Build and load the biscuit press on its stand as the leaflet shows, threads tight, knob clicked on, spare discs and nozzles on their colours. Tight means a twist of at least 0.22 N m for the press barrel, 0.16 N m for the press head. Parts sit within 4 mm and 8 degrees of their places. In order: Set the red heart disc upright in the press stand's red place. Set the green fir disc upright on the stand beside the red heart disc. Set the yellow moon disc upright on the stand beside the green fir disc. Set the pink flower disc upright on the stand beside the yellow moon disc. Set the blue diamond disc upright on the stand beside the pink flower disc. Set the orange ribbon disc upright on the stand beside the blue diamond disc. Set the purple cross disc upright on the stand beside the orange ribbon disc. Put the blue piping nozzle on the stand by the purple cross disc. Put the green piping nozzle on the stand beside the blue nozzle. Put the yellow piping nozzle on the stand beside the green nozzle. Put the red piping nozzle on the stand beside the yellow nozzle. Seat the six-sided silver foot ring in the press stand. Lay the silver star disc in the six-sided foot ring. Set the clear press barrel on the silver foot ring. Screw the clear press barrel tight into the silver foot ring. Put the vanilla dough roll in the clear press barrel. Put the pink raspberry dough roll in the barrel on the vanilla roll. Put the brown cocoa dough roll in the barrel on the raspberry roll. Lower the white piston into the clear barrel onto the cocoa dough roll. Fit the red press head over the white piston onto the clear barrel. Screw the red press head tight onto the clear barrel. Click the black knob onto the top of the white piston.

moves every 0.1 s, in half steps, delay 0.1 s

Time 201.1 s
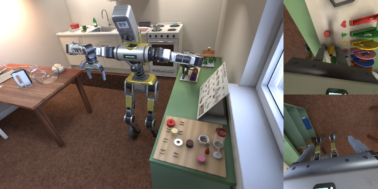C536 R405634493500600500406500534110e354592542 L591703603500600500566500424034e594635532

hold
L502494501
L502484501
L500464500
L501448498
L502436494500502500500
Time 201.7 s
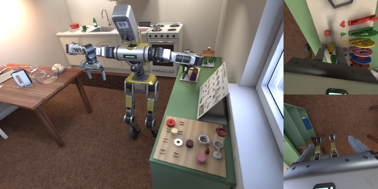C536 R405634493500600500406500534110e354592542 L591699603500600501566500425034e594633531

L502434486500504500504
L504450464501510498500
L509472440501516496500
L513492420504522495500
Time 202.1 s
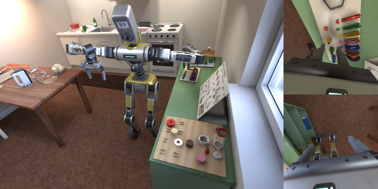C536 R405634493500600500406500534110e354592542 L591686599501600501563500422038e594627527

L514504408504524495500
L515508404504526495500
L515510404504526495500
L516508403502526492500
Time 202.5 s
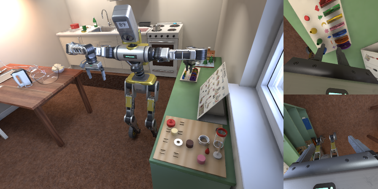C536 R405634493500600500406500534110e354592542 L594686580505600503548500412038e590611509

L516508403502526492500
L516508401502526492500
L514508400502526494500
L513508404502524494500
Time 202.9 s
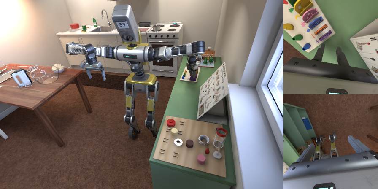C536 R405634493500600500406500534110e354592542 L598688559512599504530500405038e580595497

L514506415502522494500
L510504438501516496500
L507504460499510496500
L504502480
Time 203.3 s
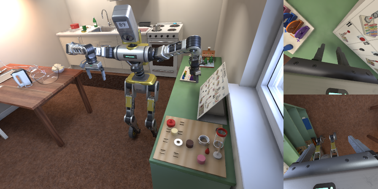C536 R405634493500600500406500534110e354592542 L600689541516599503514501401038e571586491

L502500494500502500500
L500500500
hold
B501500500
